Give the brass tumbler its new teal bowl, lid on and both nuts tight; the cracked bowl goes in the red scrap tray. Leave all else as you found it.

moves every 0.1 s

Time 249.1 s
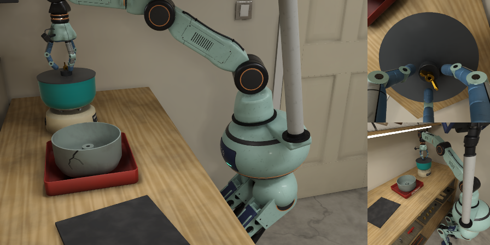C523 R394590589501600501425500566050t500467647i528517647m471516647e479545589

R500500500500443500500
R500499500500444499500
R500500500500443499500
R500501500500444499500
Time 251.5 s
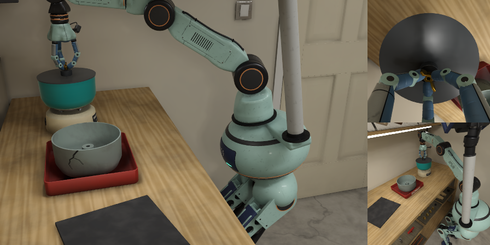C523 R394590589500600500552500415012t500485644i511507643m488505644e479545589

R502499501500557501500
R502499501500557501500
R502499501500558500500
R501499500500558500500i490492494m511498495
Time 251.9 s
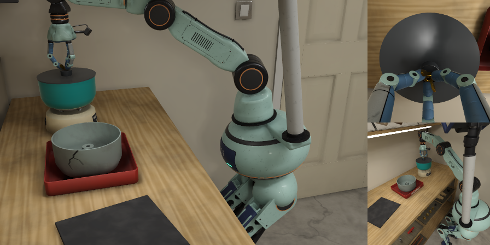C523 R394590589500600501471501404012t500485644i511508643m488506644e479544589

R502499500500557500500
R502499500500558501500
R502499500500557501500i490493494m511495494
R502499500500557500500
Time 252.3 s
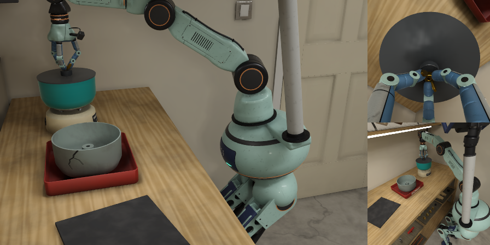C523 R394590589500600501409500459012t500486644i511508644m488507644e479544589

R501499500499557500500
R501499499500558501500
R501499499500558501500
R501499499500556501500
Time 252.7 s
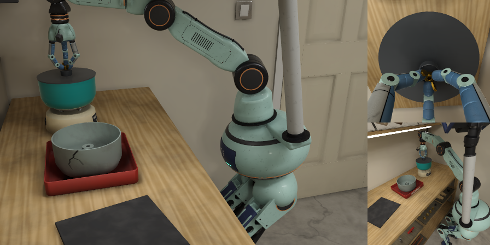C523 R394590589500600501409500540011t500486644i512508644m489506644e479544589

R501499499500557501500
R501499499500557501500
R500499500499557501500
R500499500499556501500
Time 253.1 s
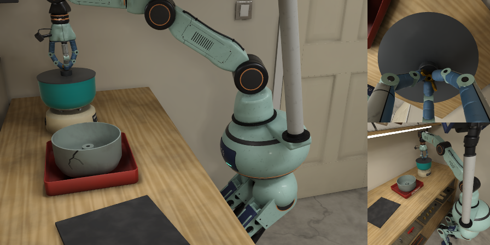C523 R394590589500600500470500595011t500486644i512508644m489506644e479544589

R500499500500556500500
R500499500500557500500
R500499500500557501500i489494494m509496495
R500499500500557501500
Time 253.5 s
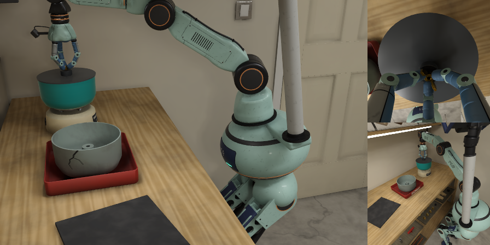C523 R394590589500600500551500586011t500485644i512507644m489506644e479544589

R500499500500556500500t500505498i493496496m506497497
R500499501500556500500t500501499i498499499m501499499
R500499501500549501500t500499500i501501500m499501500
R500499501500529501500t500497500i503502500m497502500
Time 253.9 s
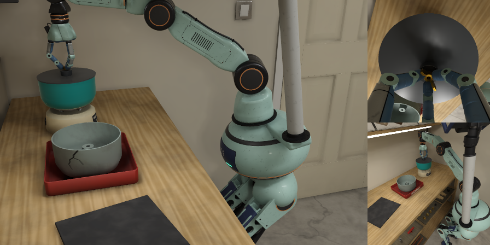C523 R394590589500600500595500530013t500484645i512508644m488505644e479544589

Rt500493500i506503500m494505500
R500500501t500483501i514508502m485510502
Rt500481501
Rt500486501m490506502
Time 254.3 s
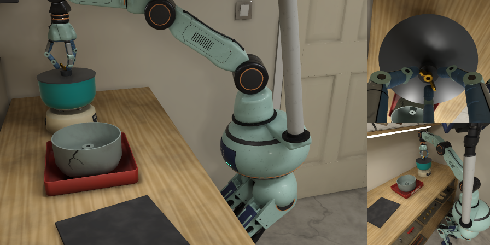C523 R394590589500600500599500515041t500469646i524514646m476513645e479544589

Rt500497501i505502501
R500500500500493499500t500502501
R500500500501471499500
R500501500500450499500t500502500m499501500
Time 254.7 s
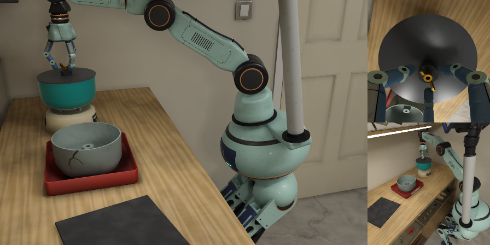C523 R394590589501600500597499524050t500466647i528516646m472516646e479545589

R501500499500442500500
R500500500500441500500
R500500500500442499500
R500500500500441499500
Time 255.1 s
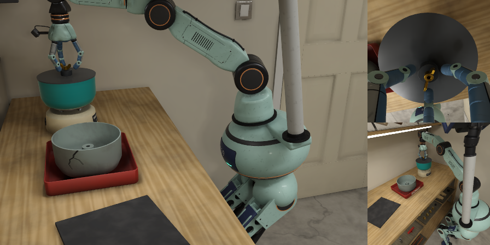C523 R394590589500600501536499593050t500467646i528516647m472516646e479544589

R500500500500440499500
R500500500500442499500
R500500500500442500500
R500500500500441500500
